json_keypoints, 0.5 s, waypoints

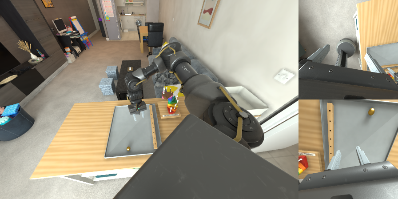R 448 -296 166, -12 4 -99, 37 93 -1, 47. L 450 300 429, 0 0 -100, 44 -90 0, 110. Base. Head -45 45. Camera 108 -57 755, 50 -50 -71, -71 -71 0
{"right": {"points": [462.6, -300.6, 285.4, 435.3, -327.0, 166.7, 460.2, -264.5, 166.2]}, "left": {"points": [450.3, 300.1, 549.2, 479.2, 241.5, 429.4, 421.6, 358.0, 429.0]}, "base": [0.0, 0.0, 0.000], "head": [-0.785, 0.784]}

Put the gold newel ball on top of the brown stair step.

{"right": {"points": [411.7, -171.7, 198.2, 376.8, -178.2, 78.8, 434.0, -142.9, 79.0]}, "left": {"points": [450.3, 299.9, 549.2, 479.2, 241.3, 429.4, 421.5, 357.8, 429.0]}}
